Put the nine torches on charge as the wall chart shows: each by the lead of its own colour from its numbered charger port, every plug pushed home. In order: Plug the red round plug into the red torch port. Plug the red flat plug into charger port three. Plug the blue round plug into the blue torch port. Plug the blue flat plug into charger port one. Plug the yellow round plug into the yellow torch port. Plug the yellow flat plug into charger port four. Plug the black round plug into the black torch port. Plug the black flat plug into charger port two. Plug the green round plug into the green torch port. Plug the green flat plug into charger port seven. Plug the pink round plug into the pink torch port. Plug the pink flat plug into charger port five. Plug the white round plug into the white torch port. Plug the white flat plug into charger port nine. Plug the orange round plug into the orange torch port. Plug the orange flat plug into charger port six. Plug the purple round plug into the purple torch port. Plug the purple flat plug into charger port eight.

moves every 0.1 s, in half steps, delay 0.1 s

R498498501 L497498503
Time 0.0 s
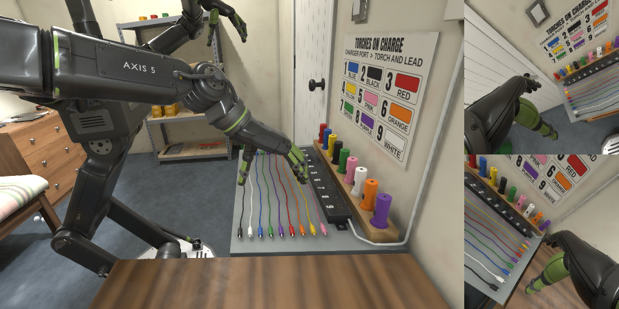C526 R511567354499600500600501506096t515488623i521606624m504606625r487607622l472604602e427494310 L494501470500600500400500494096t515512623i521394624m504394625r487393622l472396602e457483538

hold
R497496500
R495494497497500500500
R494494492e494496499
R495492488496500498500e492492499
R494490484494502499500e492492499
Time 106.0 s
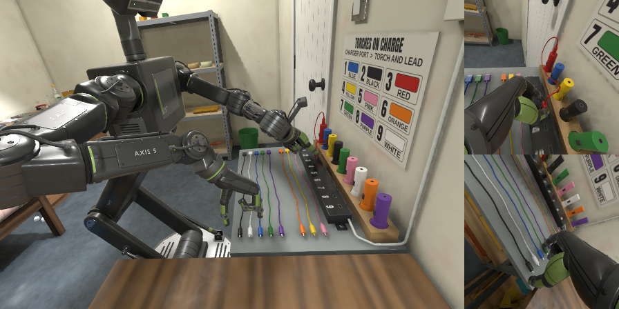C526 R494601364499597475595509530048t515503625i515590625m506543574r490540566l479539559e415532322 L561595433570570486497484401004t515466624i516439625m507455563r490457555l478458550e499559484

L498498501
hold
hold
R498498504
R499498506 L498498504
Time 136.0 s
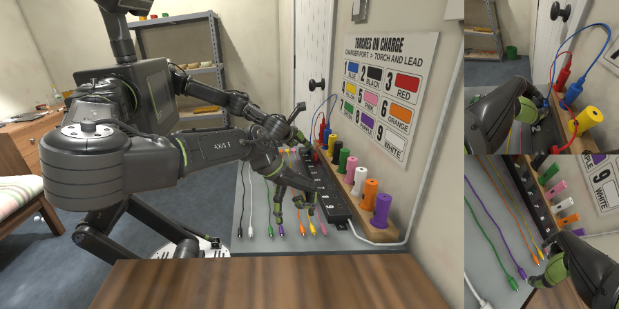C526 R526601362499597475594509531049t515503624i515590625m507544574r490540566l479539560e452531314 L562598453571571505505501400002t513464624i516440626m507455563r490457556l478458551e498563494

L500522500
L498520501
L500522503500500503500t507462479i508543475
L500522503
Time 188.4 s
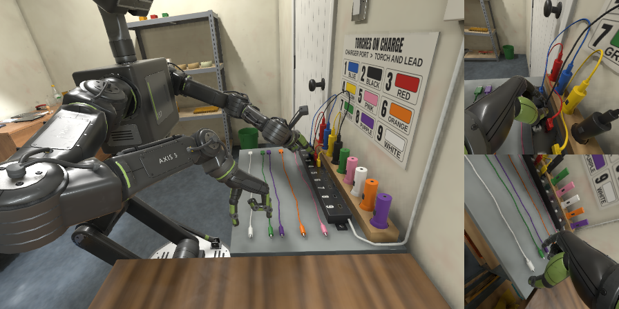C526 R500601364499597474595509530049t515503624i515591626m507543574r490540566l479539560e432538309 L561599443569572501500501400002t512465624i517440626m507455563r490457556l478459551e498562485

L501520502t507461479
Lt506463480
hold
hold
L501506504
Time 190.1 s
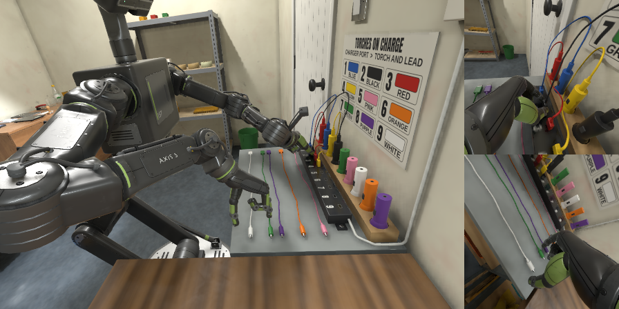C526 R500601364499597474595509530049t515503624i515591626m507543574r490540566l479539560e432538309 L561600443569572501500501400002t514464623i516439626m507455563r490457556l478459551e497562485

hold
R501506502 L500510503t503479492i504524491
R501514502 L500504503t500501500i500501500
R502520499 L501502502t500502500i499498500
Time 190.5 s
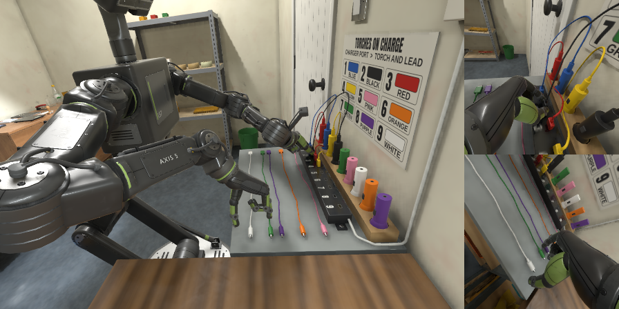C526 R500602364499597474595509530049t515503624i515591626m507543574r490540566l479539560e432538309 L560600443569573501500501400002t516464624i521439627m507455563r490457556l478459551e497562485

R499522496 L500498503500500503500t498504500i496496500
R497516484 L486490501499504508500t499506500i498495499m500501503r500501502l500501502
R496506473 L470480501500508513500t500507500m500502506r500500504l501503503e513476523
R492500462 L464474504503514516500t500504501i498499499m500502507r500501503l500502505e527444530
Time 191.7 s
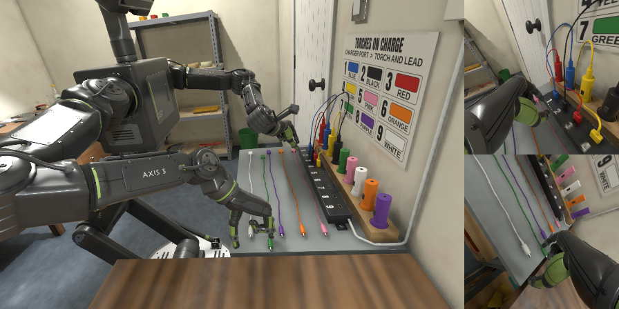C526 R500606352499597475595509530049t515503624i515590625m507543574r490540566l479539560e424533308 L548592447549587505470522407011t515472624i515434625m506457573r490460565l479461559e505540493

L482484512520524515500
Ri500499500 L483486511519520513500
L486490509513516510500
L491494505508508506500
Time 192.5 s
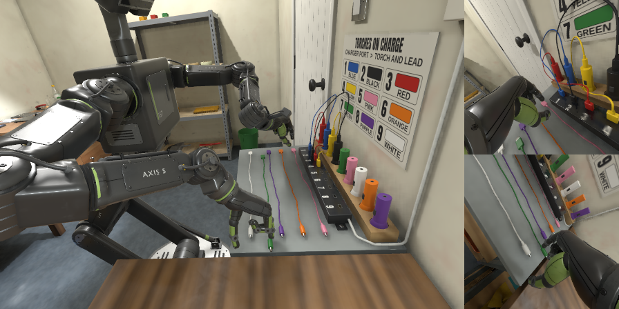C526 R500606352499597475595509530049t515503624i515590625m507543574r490540566l479539560e424533308 L543590450540591511450532419011t515472624i515434625m507456574r490460566l478461559e506534496

R498492501t501508493i501488482 L495500504504504502500
R498486504t501512484 L489504506509510508500
R501482504499502498500t500509484i501491487 L482506507516516513500
R503484503499504498500t500508489i501491497 L478508508520518518500
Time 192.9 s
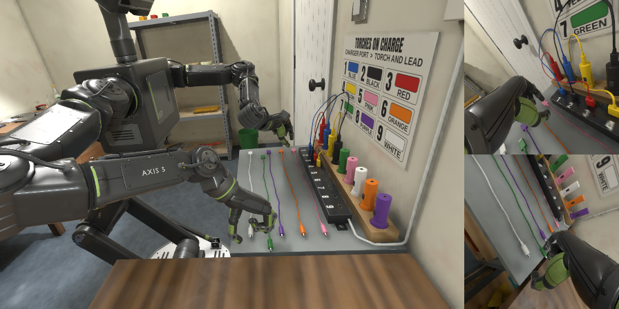C526 R500605352498597475595509530031t516514614i516578609m507543574r490540566l479539560e424533307 L542591451537592514445534423011t515472624i515434625m507456574r490460566l478461559e506534497

R507490502500506497500t501510496i502488500 L478510508521520519500
R508498501500510497500t501510498i500495500 L477510506521522519500e501486492
R510504500499512496500t501509499i500495500 L477510506524522519500e501474486
R508504501499512496500t500500499i501497499m500500499r500500499l500500499 L475510508524520519500e502466483
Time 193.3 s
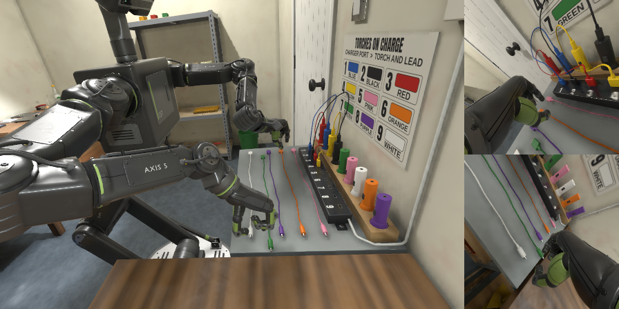C526 R501604352499597474597508524016t517525606i517568608m507543574r490540566l479539560e425533308 L537593452527593524430537439011t515472624i515434625m507456574r490460566l478461559e506532496

R507504499500512497500t500497500i500498500m499500500r499500500 L475512508522520521500e500474484
R508502501500510497500t500500501r500500501 L476510509521520519500
R508504501499510496500m500500501r500500501 L475510508521522519500
R510504500499510496500t500504500 L475512508524522519500
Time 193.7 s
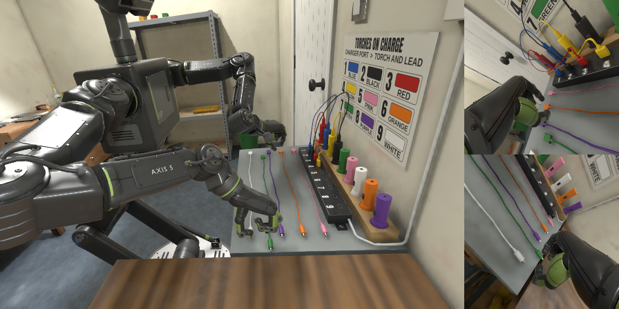C526 R504605352499597474598505517014t517525607i517565608m506543574r490540566l478539559e427536308 L532596454519591537417535457011t515472624i515434625m507456574r490460566l479461559e506526494

R510504500500512497500t500506497i501493497m500500499r500500498l501500499 L477512506524520519500
R510502500500512497500t500502499i500499500m500501500r500500499l501500500 L477510506522520518500
R508502501499510496500t501504499i501496499m500500499r500500499l500500499 L475510508521520519500
R507502499499510496500t500498501i499503501m500500501r500500501l500500501 L475512508522522521500
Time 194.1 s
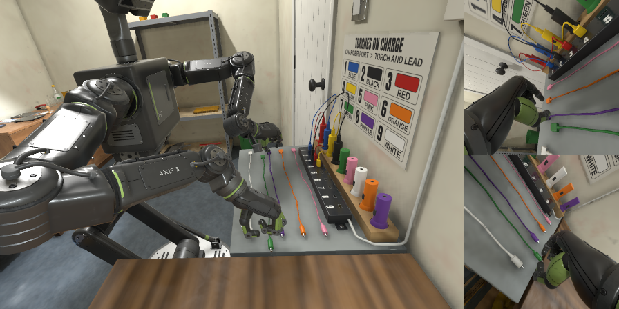C526 R506606351499597475600503508008t517530605i518563607m506544574r490540565l479539559e430538309 L527598456513586550407528476011t515472624i515434625m507456574r490460566l479461559e506526491

R508504501500512497500 L475512508522522521500
R510504500500512497500t500498501i499503501 L475512508522520518500
R510504500499510496500 L475512508522520518500e499496483
R508502501499510496500 L475512508521520519500e499492483
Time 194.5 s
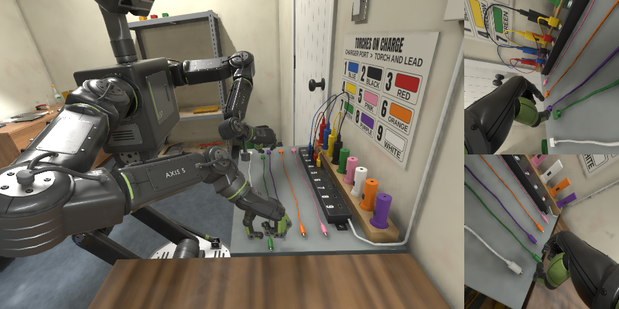C526 R508608351499597475600500500010t517529606i518565607m506543574r490540566l479539560e432540309 L522601458510578562402517495011t515472624i515434625m507456574r490460566l479461559e506525489

R506502501500510497500 L479508507517516514500
R503500500500506497500 L485506504512512511500
R501500502 L493504504
hold
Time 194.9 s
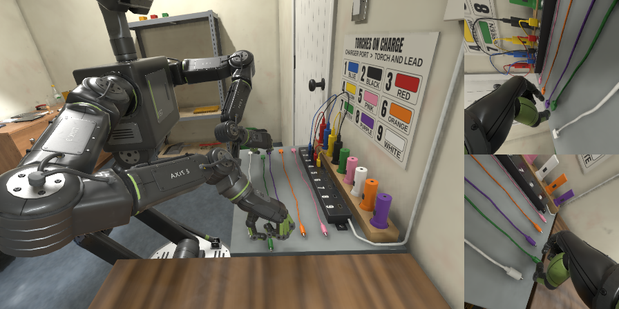C526 R510608351500597475600498494010t518529607i517565608m506543574r490540566l479539560e434541310 L518603459510571570401507508011t515472624i515434625m507456574r490460566l479461559e506524486

hold
hold
R496502501 L498506501
R493508501 L498514501
R493516501 L496522501502498499500
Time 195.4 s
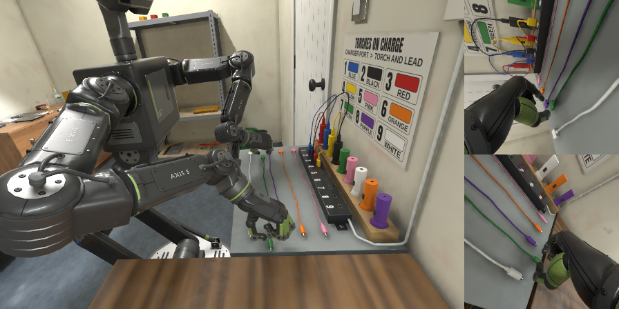C526 R510609351500597475600498494010t518529607i517565608m506543574r490540566l479539560e434541310 L518604459510571570401507508011t515472624i515434625m507456574r490460566l479461559e506525486

R494520499 L496524501
R496516501 L498522501
R497510503 L500516503
hold
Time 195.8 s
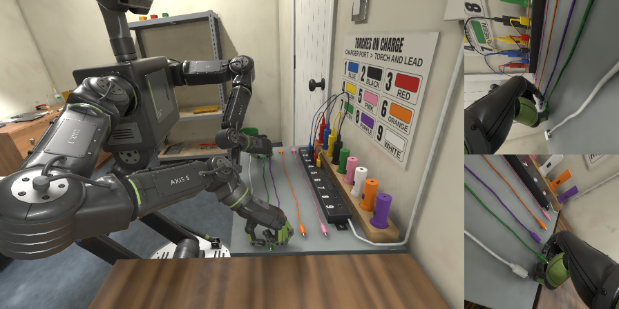C526 R509613350500597475600498494010t517529606i517565608m506543574r490540566l479539560e434543310 L518609459510570570400507507011t512471624i515434625m507456574r490460566l479461559e506529485

hold
Lt505501500
R498504501 Lt506501500
Rt500505500i500495500 Lt505496500i500504500
L498506504t504497501
Li501505500
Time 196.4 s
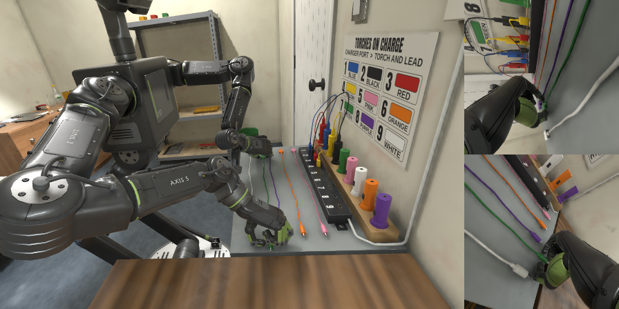C526 R509613350501597475600498494007t517531606i518563607m506543574r490540566l479539560e434543310 L518609459510570570400507507010t511470624i515435625m507456574r490460566l479461559e506529484

Ri500496501 Lt504496501i501506500
Ri500496501 Lt504494500i501507500
Rt500501501i500496501 Lt504493500i501508500
Rt500502500i500496500 Lt504492499i501509499
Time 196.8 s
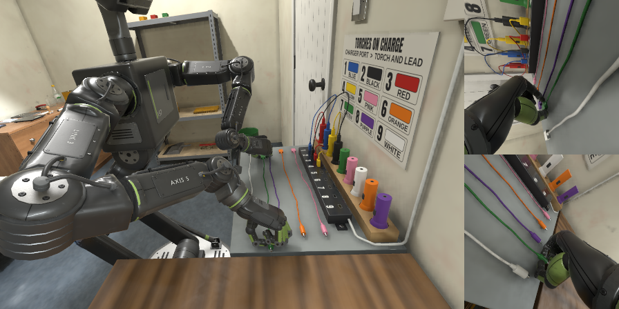C526 R509613350501597475600498494002t517534606i518559607m506543574r490540566l479539560e434543310 L518609458510570570401508507006t511468625i515437627m507456574r490460566l479461559e506530484

R497504503t500500499i500499500 Lt503497499i501507498
Rt501502498i501498498m500500498r500500498l500500498 Lt504493498i502511497m500500499r500499499
Rt501504497i501496497m500500497r500500497l501500497 Lt504488497i502515495m500500497r500500497l501500497
R497502503i501496498m500500497 Lt504487496i503517494
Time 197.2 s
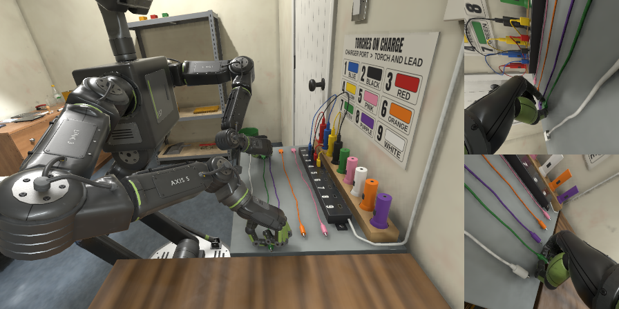C526 R509613350501597475600498494001t517535605i519558606m506543573r490540565l479539559e434543310 L518609458511570570401508507004t512466624i515438627m507456574r490460565l479461559e506529484

Rt501505499i501495499m500500497r500500497l501501497 Lt504487496m500500497r500500497
Rm500500497r500500497 Lm500500497r500500497l501499497
R497500503m500500497r500500497l500500498 L495506504m500500497r500500497
R497498503m500500497r500500497l500500498 L495502504
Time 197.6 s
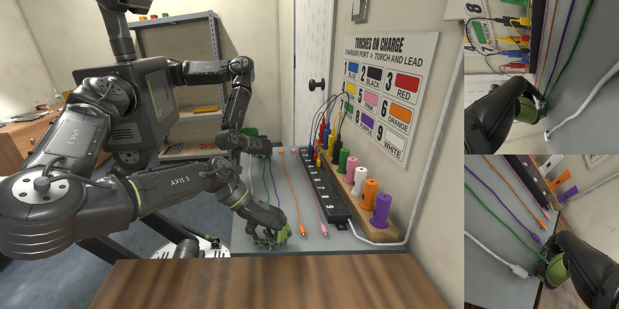C526 R509613350501597475600498494000t518535605i519558607m506543569r490540561l479540555e434543310 L519609459511570570401508507003t512465624i515438626m507456570r490460561l479461555e506529484

R497488503 L495492504m500500497r500500497l500500498
R495478504t500505498i500494498m500500497r500501497l500501498 L495482504
R498466507t500503499i500496499m500500497l500501498 L497468500t502489497i502514496m500500497r500499497l500500498
R499460508t500501499i500498499m500501498 L496462495t501492498i501510497m500500497l500499499
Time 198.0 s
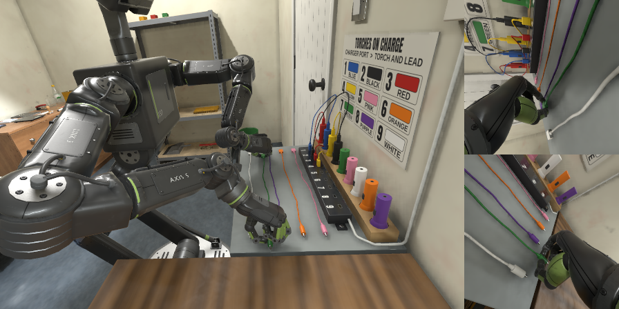C526 R509610351500597475600498494000t518535606i519557608m506544566r490540558l479540553e434542310 L518607459510570570401507507003t513466624i516440626m507456566r490460558l479460553e506528485

R499464508m500501500r499502500l500501500 L498464494t501493499i501509498m500500498r499498500
R498472507l500500501 L499472496t501492498m500500501l500499501e500476500
R498484504m500500502r500501501 L500484500
R500492503 L498494501r500500501
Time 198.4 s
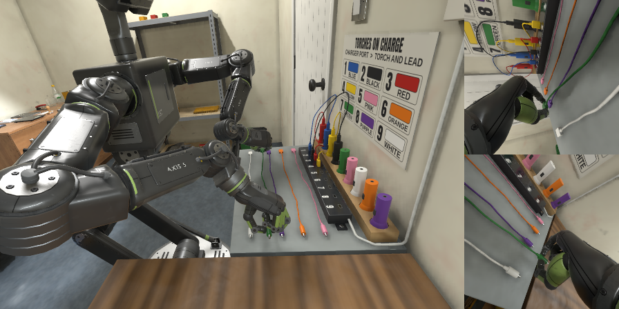C526 R509604352500597474600498494001t517535606i519557608m506544565r490542558l478541553e433540310 L518600457510571570400507507004t513467625i515440626m507456565r490458558l479459552e506524486

hold
L498498501
hold
L498506504
L499514506
L498524507
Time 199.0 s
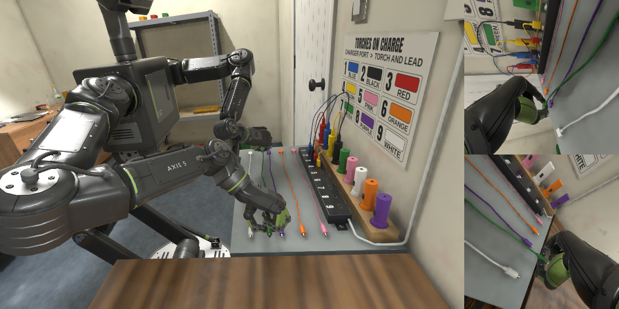C526 R509604352500597475600498494001t517535606i519558608m506544566r490542558l478541553e434540310 L518600458510570570400507507004t513467625i515440627m507456566r490458559l478459553e506523485

L499530508498500501500
L498528507
L498520504
L497512503499500498500
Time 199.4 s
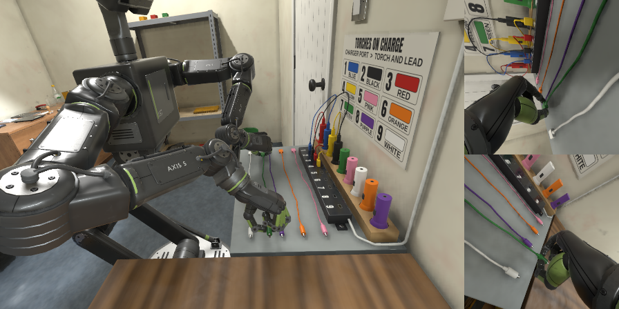C526 R509604352500597475600498494001t517535606i519558608m506544566r490542558l478541553e434540310 L518606459509571570400506507004t513467625i515440627m507456566r490458559l478459553e506527486

L498508504
hold
hold
L498498501
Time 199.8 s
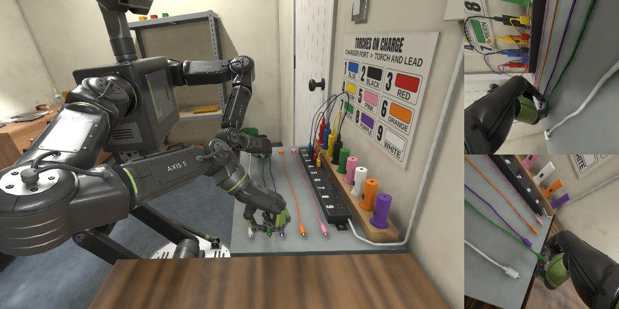C526 R509604352500597475600498494001t517535606i519558608m506544566r490542558l478541553e434540310 L518609459510571570400507507004t512467625i515440627m507456566r490458559l478459553e506529485

hold
Lt501493498i501507498m500500501l500500501
Lt500498499i500502499m500500501
Lt500501500i500499500m500500499l500500499
Lt500503500i500497500m500500499l500500499
Lt500505500i499495500
Lt501505500i499495499m500500502r500500502l501501502
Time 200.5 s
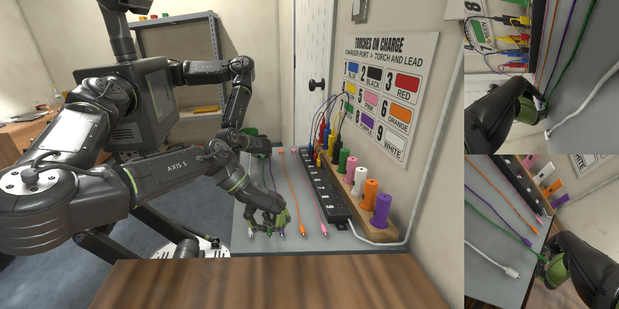C526 R509604352500597475600498494001t517535606i519558608m506544566r490542558l478541553e434540310 L518609459510571570400507507007t512469625i515438627m507456566r490459559l478459553e506529485

Lt502501500i499497499r500500503l501501504
Li500500499m500502505r500500504l500500503
L498500501t503498500r500499503l500500503
L498504501t503498500i500501500m499501504r500500502
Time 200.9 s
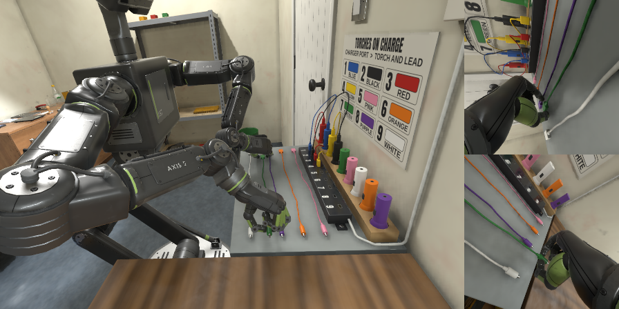C526 R509604352500597475600498494001t517535606i519558608m506544566r490542558l478541553e434540310 L518608459510571570400507507012t512472625i515434625m507456568r490459562l478460556e506529485

L498508501t504498499i500501500r500500502l500500502
L500508503t505498499
Lt507498500m500499502r500501501l500500501
Lt508497500i500501500r500501501
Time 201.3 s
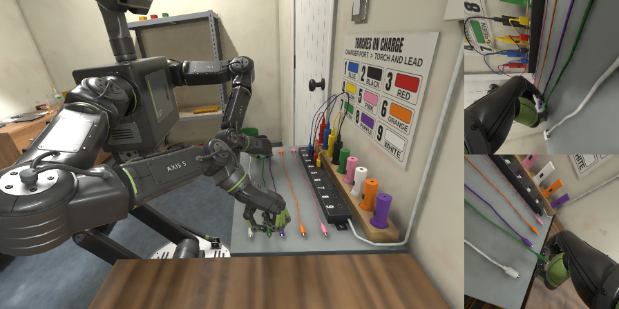C526 R509604352500597475600498494001t517535606i519558608m506544566r490542558l478541553e434540310 L518609459510571570400507507011t511472624i515435625m506458572r490458564l478460558e506530485

Lt506496499i501503499l501501501
Lt505492498i501508498m500499499r500500499l501501499
Lt505487497i502512497m500500497r500500497l501500497
Lm500500497
Lt504493499m500500497r500500497l501500497
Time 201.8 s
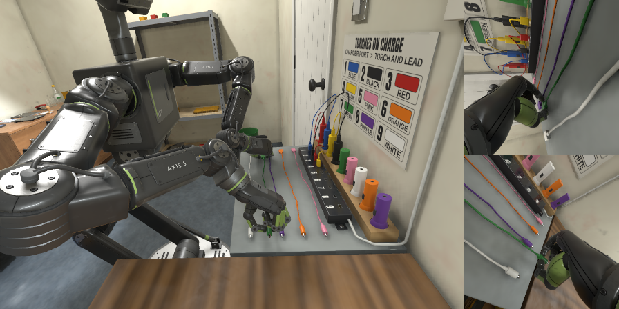C526 R509604352500597475600498494001t517535606i519558608m506544566r490542558l478541553e434540310 L518609459510571570401507507005t512467623i515437625m506457572r490459564l479461558e506530485

Lm500500497r500500497l500500498
Lt503494499i502510497m500500497l500500498
L494504502i502511497m500500497r500500497l500499498
L494496502
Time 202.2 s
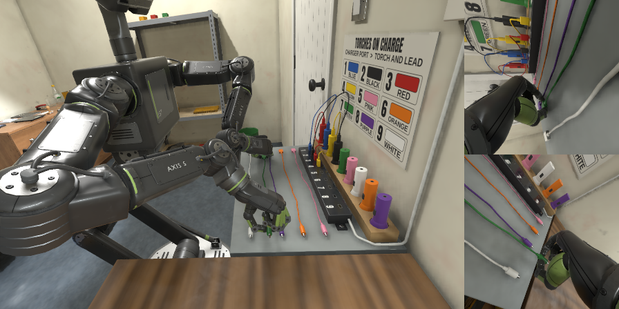C526 R509604352500597475600498494001t517535606i519558608m506544566r490542558l478541553e434540310 L519609459510571570401508507003t513465623i515437625m507457568r490460560l479460554e506530485

L496486501m500500497r500499497l500499498
L497470500t502493498m500500497l500499498e502478499
L497460497t501494499i500506499e500468500
L498462494t501497499i500502499m500499499r499498499
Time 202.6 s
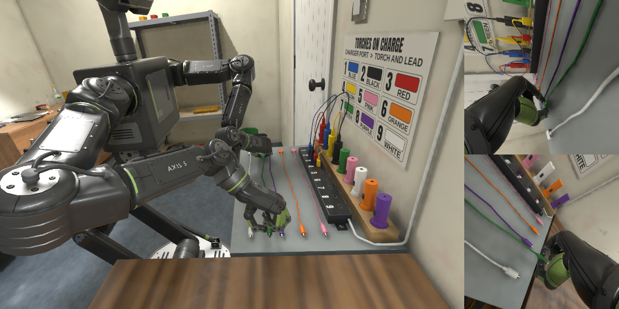C526 R509604352500597475600498494001t517535606i519558608m506544566r490542558l478541553e434540310 L518606459510571570400507507004t514467624i516439625m507456565r490459557l478459552e506527485

L499468496t500497499m500499501r500499501l500500501
L500482500m500499502r500500502l500501502
L498494501i500504499m500500502
hold
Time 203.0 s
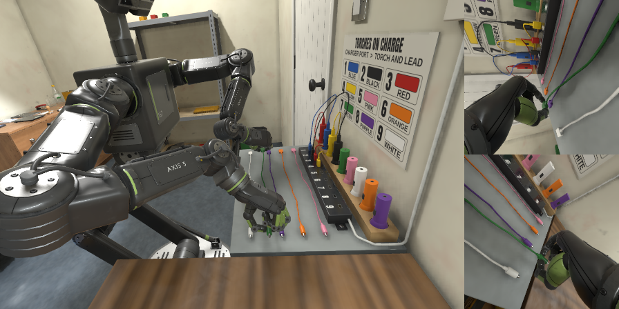C526 R509604352500597475600498494001t517535606i519558608m506544566r490542558l478541553e433541310 L518600457510571570400507507005t514467624i516438625m507456565r490458558l478459552e506523486

hold
R497486505503504497500t501503500i501496498 L494486499t500495499i501506499l501500500
R495474509506506495500m500500499 L491474495t500494499r500499499
R498460517511508488500i501495497m500500498r500500499 L491464495497498500500m500500499l500499499
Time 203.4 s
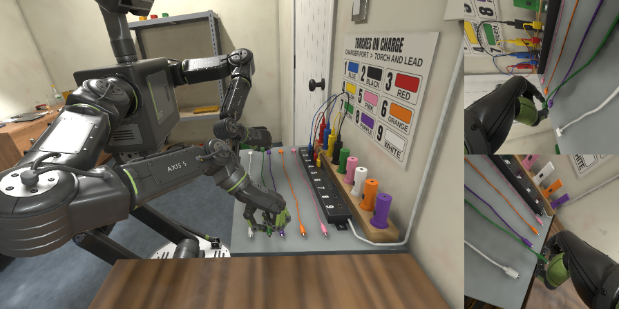C526 R509603352501597475600498493001t518535606i519557607m506544566r490542558l478541553e433541310 L518599457510571570400507507005t514467624i515438625m507456566r490458559l478460553e506523486

R508456525516512484500t500504499l500500499 L492460496493494498500t501493498i501507498l500499499
R521462532522516482500e511494501 L500468503488490495500r500500499
R533472537526516481500 L508478509484488493500m500499499
R542478538525516480500 L513486515481486492500
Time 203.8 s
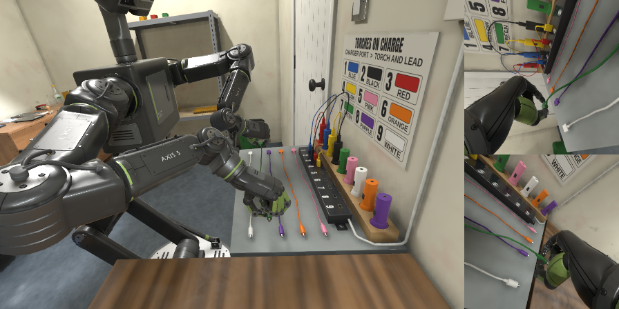C526 R511595357509599486598489484001t518534607i519557607m506544565r490542558l478541552e433539309 L516592456508574566400509503004t513466624i516439625m507456565r490458558l478459552e506519488

R542480538525518480500 L514488517480486491500
R540480539526518478500 L514488517480486491500
R540480539526518478500 L513486515480484491500e499490537
R539480538525516480500 L513488515478484492500e497490531
